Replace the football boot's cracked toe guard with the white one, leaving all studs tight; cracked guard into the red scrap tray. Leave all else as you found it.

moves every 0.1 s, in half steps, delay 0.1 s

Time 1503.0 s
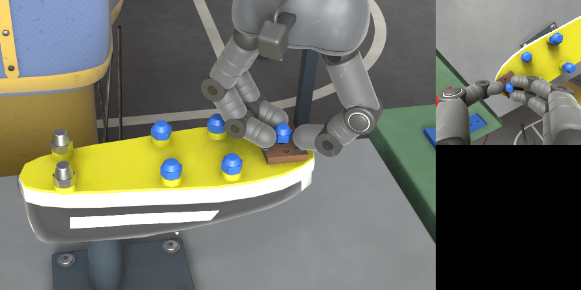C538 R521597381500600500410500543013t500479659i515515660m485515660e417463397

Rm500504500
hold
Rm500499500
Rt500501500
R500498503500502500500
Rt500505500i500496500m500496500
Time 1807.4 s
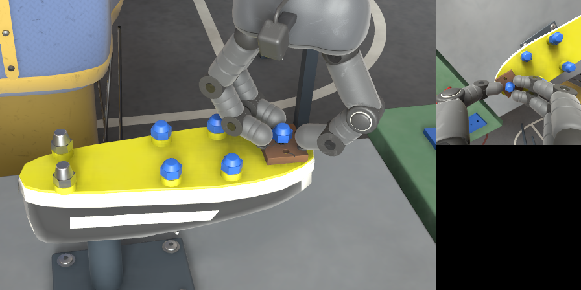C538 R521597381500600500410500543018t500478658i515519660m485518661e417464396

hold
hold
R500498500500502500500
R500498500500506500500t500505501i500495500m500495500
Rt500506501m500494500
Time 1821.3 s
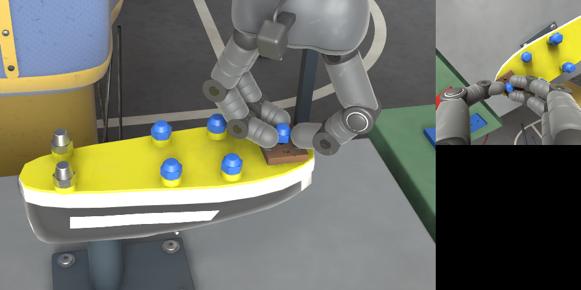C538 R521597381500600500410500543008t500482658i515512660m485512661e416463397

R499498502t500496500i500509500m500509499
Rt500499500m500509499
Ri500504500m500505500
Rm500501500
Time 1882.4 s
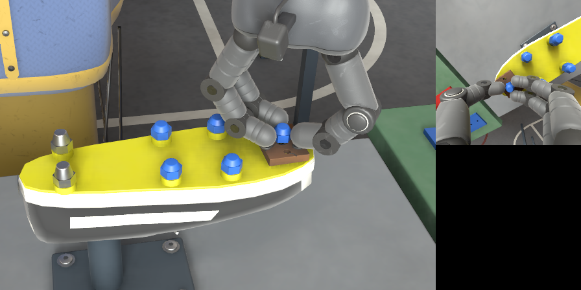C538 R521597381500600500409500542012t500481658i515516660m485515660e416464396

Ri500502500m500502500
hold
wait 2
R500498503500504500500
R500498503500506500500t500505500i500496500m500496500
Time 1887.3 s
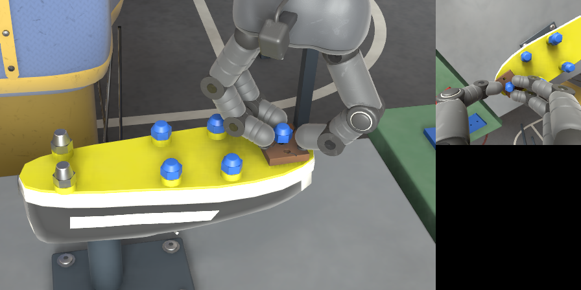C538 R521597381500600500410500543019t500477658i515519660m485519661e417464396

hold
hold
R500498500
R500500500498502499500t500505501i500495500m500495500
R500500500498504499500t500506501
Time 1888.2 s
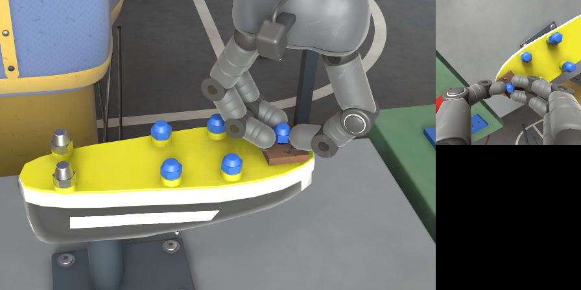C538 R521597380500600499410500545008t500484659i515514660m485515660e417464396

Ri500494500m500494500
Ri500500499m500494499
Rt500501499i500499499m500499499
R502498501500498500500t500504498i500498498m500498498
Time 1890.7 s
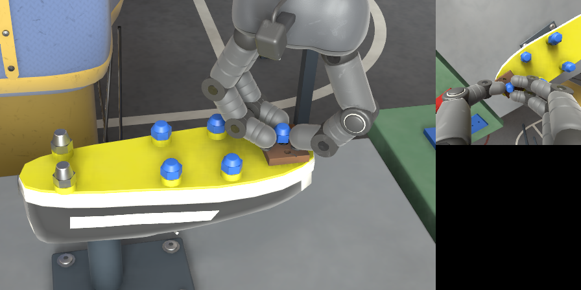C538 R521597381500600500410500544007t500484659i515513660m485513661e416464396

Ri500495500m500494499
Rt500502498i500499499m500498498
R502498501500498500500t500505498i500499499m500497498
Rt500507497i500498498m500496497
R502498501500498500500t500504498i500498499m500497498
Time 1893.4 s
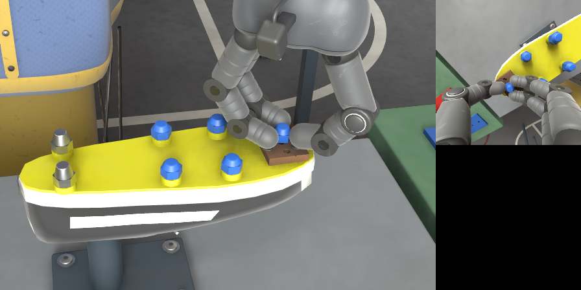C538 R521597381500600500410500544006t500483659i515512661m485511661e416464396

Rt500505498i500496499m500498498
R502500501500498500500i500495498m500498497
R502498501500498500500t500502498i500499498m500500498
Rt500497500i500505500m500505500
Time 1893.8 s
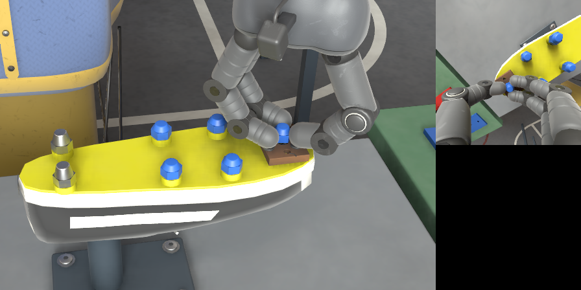C538 R521597381500600500410500543004t500485658i515511660m485510660e417464396

Rt500494500i500509500m500509500
Rt500493501i500508500m500509500
Ri500506500
Rt500498500i500502500
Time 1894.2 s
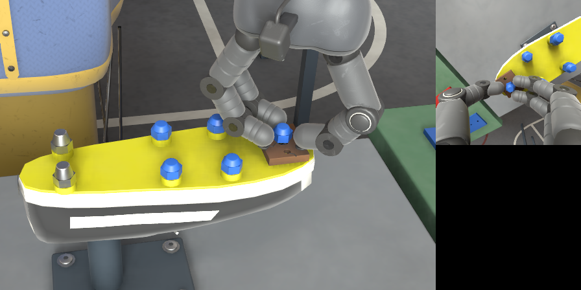C538 R521597381500600500410500543018t500479658i515519660m485519660e417464396

hold
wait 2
R499498502500502500500
R497498500500504500500t500505500i500496500m500496500
R497498500500504500500t500506500i500495500m500495500
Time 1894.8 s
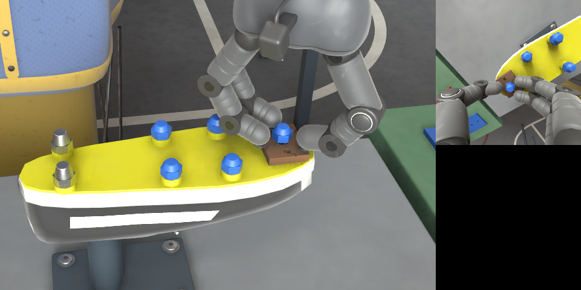C538 R521597381500600500410500544021t500478658i515520660m485521660e417464396

hold
R500498503t500503500i500495500m500495500
Rt500503500i500495500m500495500
Ri500495500m500495500
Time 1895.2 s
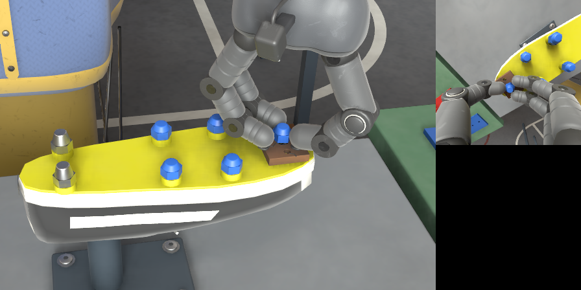C538 R521597381500600500411500545008t500484658i515514660m485514660e416464395

Rt500498500i500495500m500495500
Ri500495500m500495500
Ri500501500m500494500
R500498503498498499500t500502500i500500499m500499499
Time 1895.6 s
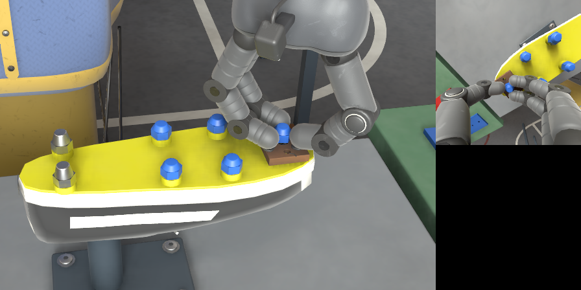C538 R520597381500600500411500545006t500482658i515510660m485511661e416464395

R502498501500496500500t500504499i500498499m500498498
R502500501500496500500t500505498i500497498
Rt500502498i500500499m500500498
R499498502t500497500i500506500m500505499
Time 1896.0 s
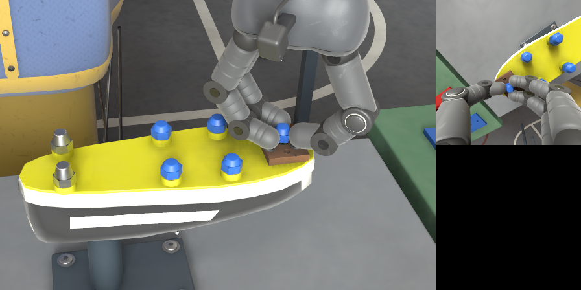C538 R521597381500600500410500543004t500484658i515510660m485511660e416464396

Rt500494501i500510501m500509500
Rt500494501i500510501m500509501
Ri500506500
Ri500502500m500502500
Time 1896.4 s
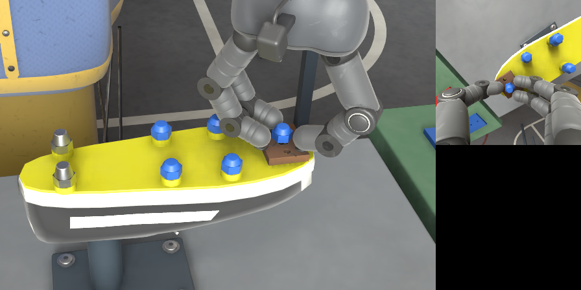C538 R520597381500600500410500543018t500479659i515520660m485519660e416464396

Rm500501500
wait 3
R500496503500502500500e506498505
R502496504500504500500t500505500i500496500m500496500e505500504
R500496503500504500500i500495500m500495500
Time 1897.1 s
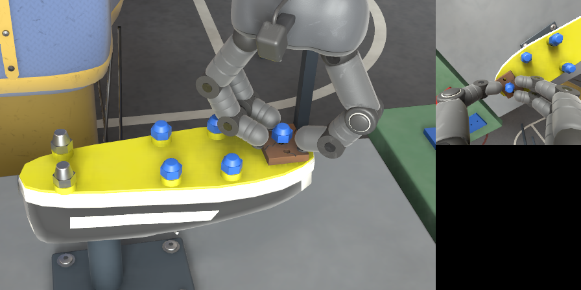C538 R521597381500600500410500544021t500478659i515521660m485521660e416463396

Rt500505500i500495500m500495500
R500498500500502500500t500504500i500495500m500495500
Rt500503500i500495500m500495500
Rt500503500i500495500m500495500
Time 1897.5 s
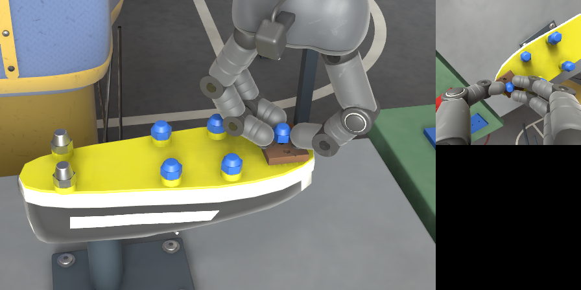C538 R521597381500600500411500545009t500484659i515514660m485515660e416464396

Rt500499500i500495500m500498500
Rt500500499i500499499m500499499
R500498503500498500500t500502498i500499498m500498498
R500498503500496500500t500503498i500499498
Rt500504499i500498499m500497499
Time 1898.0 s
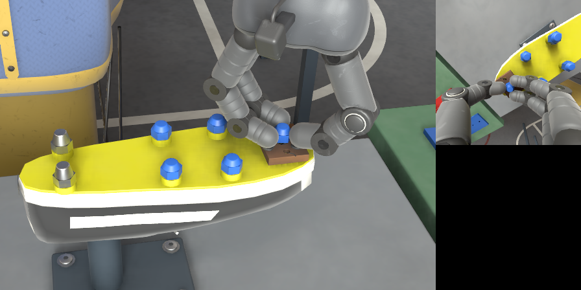C538 R521597381500600500411500545006t500484658i515512660m485513660e416464396

R500498503499496502500t500502499m500498499
Rt500501500i500499500m500499500
Rt500498500i500501500m500501500
Rt500497500i500502500m500503500
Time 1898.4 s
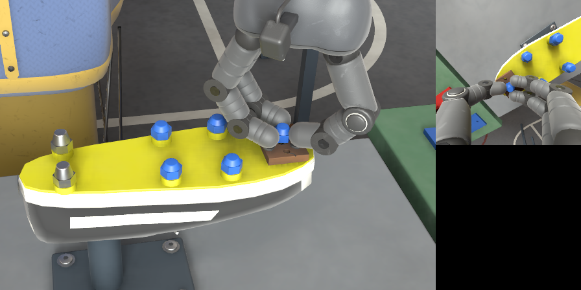C538 R521597381500600500410500543005t500485658i515512660m485512660e417463397

R499498502t500496500i500504500m500504500
Rt500495500i500505500m500505500
Rt500496500i500507500m500506500
hold
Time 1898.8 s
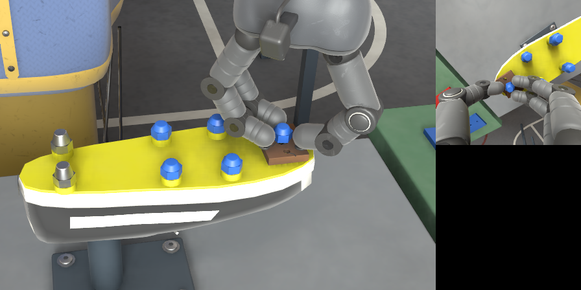C538 R521597381500600500410500543014t500480658i515516660m485517660e417463397

hold
hold
hold
R500498503498502499500
R499498502498504499500t500506500i500496500m500496500
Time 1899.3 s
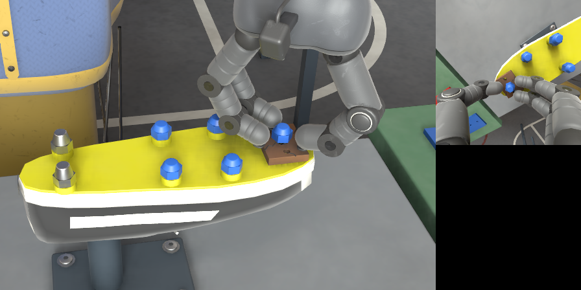C538 R521597381500600499410500543020t500479658i515521660m485520660e417463397

R499498502500504500500i500495500m500495500
Rt500506500i500495500m500495500
Ri500495500m500495500
Rt500498500i500495500m500495500
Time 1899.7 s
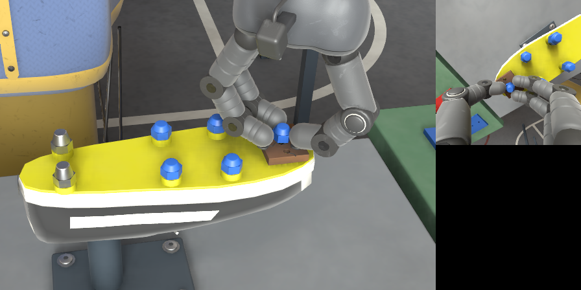C538 R521597380500600500411500545009t500484658i515516660m485516660e417464397

Ri500495500m500495500
Ri500495500m500495500
Ri500499500m500494500
Rt500501500i500499499m500499499
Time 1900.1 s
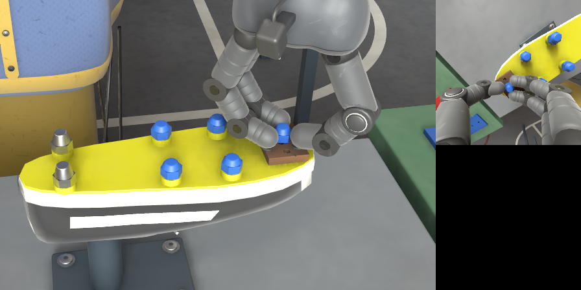C538 R520597381500600500411500545007t500482658i515511661m485511661e417464397

R502498501500498500500t500503499i500498499m500498498
R502498501500496500500t500505498i500497498m500497497
hold
Rt500501499i500500499m500500499
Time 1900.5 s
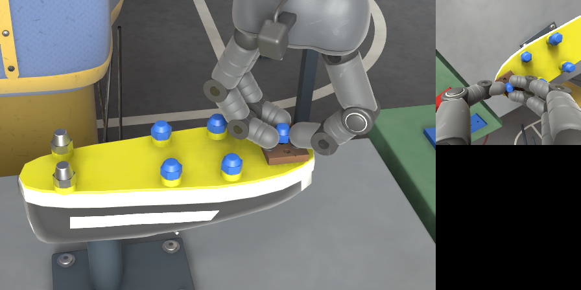C538 R521597381500600500410500543004t500484658i515511660m485511660e417463397

Rt500497500i500506500m500505500
Rt500494501i500509500m500509500
Rt500494501i500509500m500509500
hold
Ri500502500m500502500
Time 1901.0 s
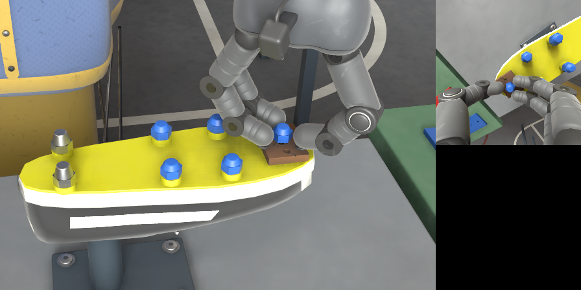C538 R521597381500600500410500543016t500480658i515518660m485518660e417463397

hold
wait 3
R499498502500502500500t500505500i500496500m500496500
R499498502500504500500t500506500i500495500m500495500
Rm500495500
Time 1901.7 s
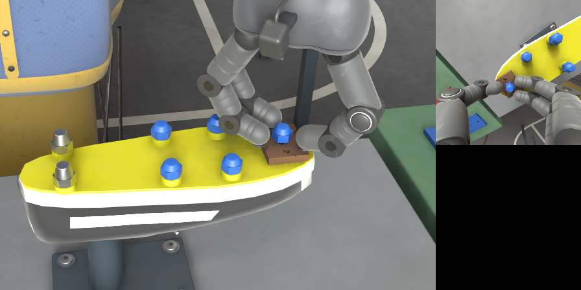C538 R521597381500600500410500543019t500479659i515520660m485520660e417463397

Rt500504500i500495500m500495500
Rt500503500i500495500m500495500
Rt500498500i500495500m500495500
Ri500495500m500494499
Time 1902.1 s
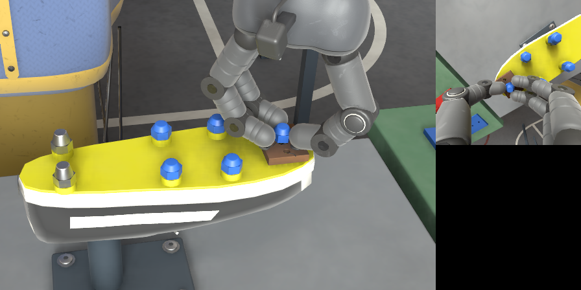C538 R521597380500600500411500545007t500484659i515514660m485514660e417464397

Ri500495500m500494499
Rt500502499i500500499m500499499
R502498501500498500500t500504498i500499498m500498498
R502498501500496500500t500506498i500498498m500497498
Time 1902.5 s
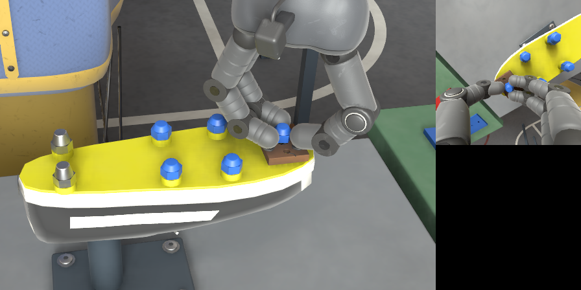C538 R520597381500600500410500544006t500483659i515510660m485511661e417464397

Rt500504498i500498499m500497498
Rt500499500i500499500m500499500
Rt500497500i500501500m500501500
Rt500496500i500502500m500502500
Rt500496500i500504500m500504500
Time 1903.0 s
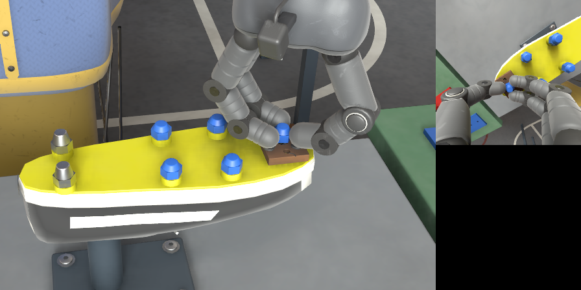C538 R520597381500600500410500543006t500483658i515511660m485512661e417463397

Rt500495500i500505500m500505500
Ri500509500m500509500
Rt500499500i500507500
Ri500504500m500504499
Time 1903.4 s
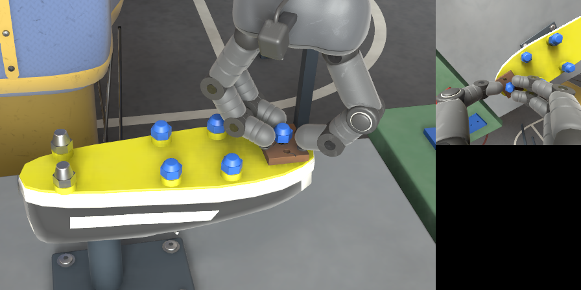C538 R521597381500600500410500543019t500478658i515518660m485519660e417463397

hold
Rm500499500
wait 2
R500500503500502500500t500504500i500496500m500496500
R500500503500504500500t500505500m500495500
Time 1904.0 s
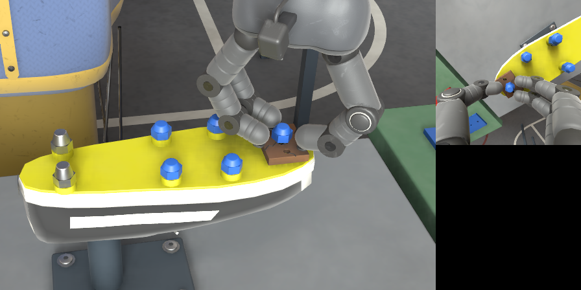C538 R521597381500600500410500543020t500478658i515520660m485520660e417463397

Ri500495500m500495500
Rt500503500i500495500m500495500
Rt500503500i500495500m500495500
Rt500503500i500495500m500495500
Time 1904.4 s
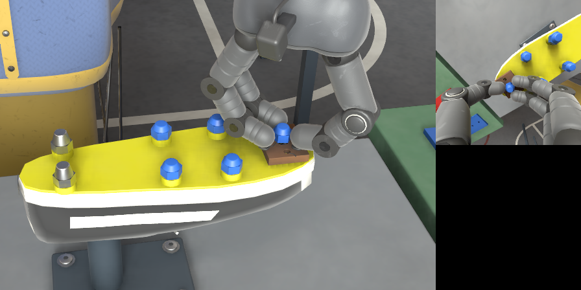C538 R521597381500600500411500545009t500483658i515514660m485514660e417464396

Rt500499500i500495500m500495500
Rt500498500i500501500m500495500
Rt500500499i500500499m500499499
R500498503500498500500t500504499i500499499m500499499
R502498501500496500500t500505498i500496499m500497498
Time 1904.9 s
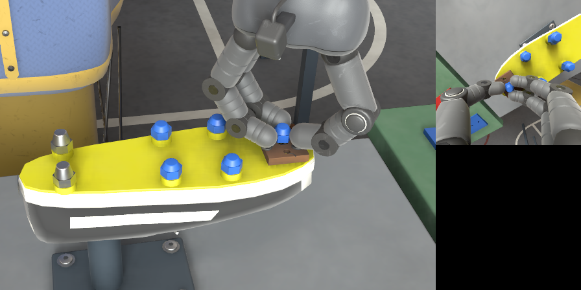C538 R520597381500600500410500544006t500484658i515512660m485511660e417464396

Rt500503499i500497499m500498499
R499498502t500500499i500499500m500499500
Rt500497500i500502500m500501500
Rt500496500i500503500m500502500
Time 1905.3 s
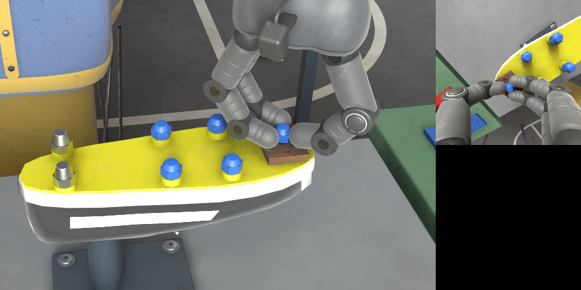C538 R521597381500600500410500543005t500484658i515511660m485511661e417464396

Rt500495500i500505500m500504500
Rt500495500i500505500m500505500
Rt500497500i500506500m500510500
Rm500509499
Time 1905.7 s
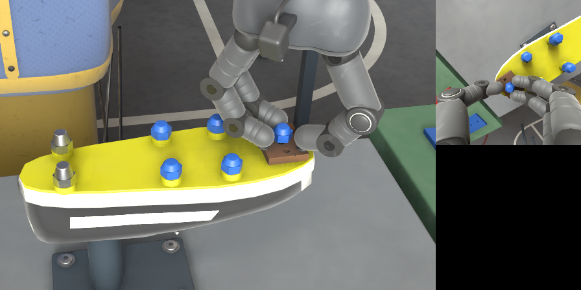C538 R521597381500600500410500543017t500478658i515517660m485517660e417464396

Ri500503500m500505500
Rm500501500
Rm500499500
hold
Rm500499500
R500496503500504500500t500504500i500496500m500496500
Rt500505500i500495500m500495500
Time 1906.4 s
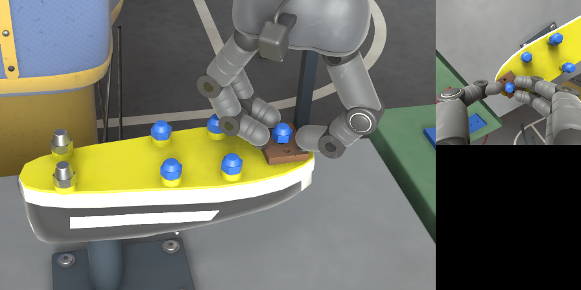C538 R521597381500600500410500543021t500478658i515520660m485521660e417464396

Ri500495500m500495500
Rt500503500i500495500m500495500
Rt500503500i500495500m500495500
Rt500503500i500495500m500495500
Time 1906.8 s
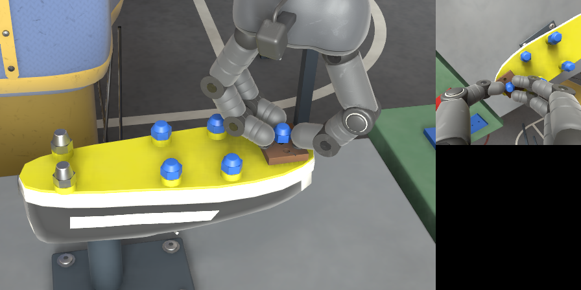C538 R521597381500600500411500545011t500482658i515515660m485516660e417464396

Rt500504500i500495500m500495500
Rt500499500i500501500m500495500
Rt500498500i500501500m500495500
R499500502498498499500t500502499i500498499m500499499
R499500502498496499500t500504498i500495498m500499498
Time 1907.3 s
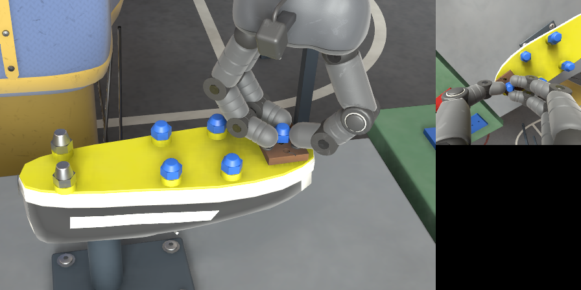C538 R521597381500600500410500545006t500483659i515512661m485511661e417464396

Ri500497499
R502498501t500500499i500500499m500499500
Rt500498500i500503500m500500501
Rt500496500i500504500m500502501
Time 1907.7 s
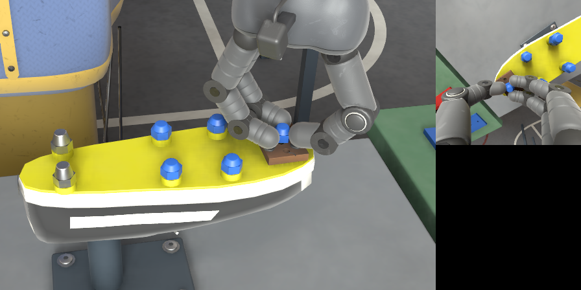C538 R521597381500600499410500543004t500484658i515511660m485511660e416464396

Rt500495501i500504501m500503501
Rt500495500i500505500m500505500
Rt500496500i500507500m500511499
Rt500499500i500505500m500511499
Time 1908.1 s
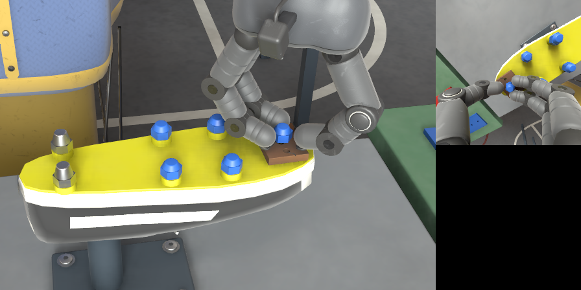C538 R521597381500600499410501543013t500479659i515516661m485514661e417464396

Ri500503500m500505499
hold
Rm500498500
hold
R499498502
R498498503500502500500t500504500i500495500m500496500
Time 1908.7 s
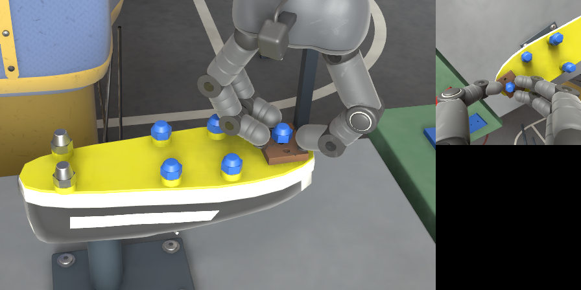C538 R521597381500600500410500543020t500478659i515520660m485521660e417464396

R498498503500504500500t500505500m500495500
Ri500495500m500495500
Rt500503500i500495500m500495500
Rt500499500i500495500m500495500
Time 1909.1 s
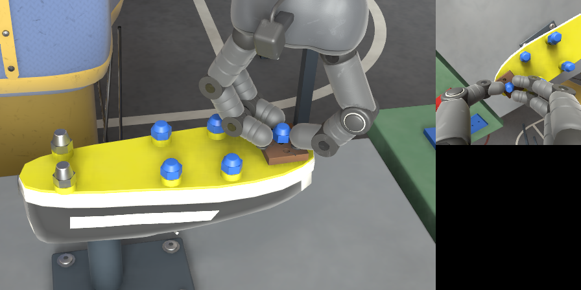C538 R520597381500600500411500545011t500483659i515516660m485516660e416464396

Rt500498500i500495500m500495500
Ri500495500m500495500
Ri500495500m500495500
R502498501500498500500t500501499i500499499m500500499
R502498501t500503499i500499499m500499499
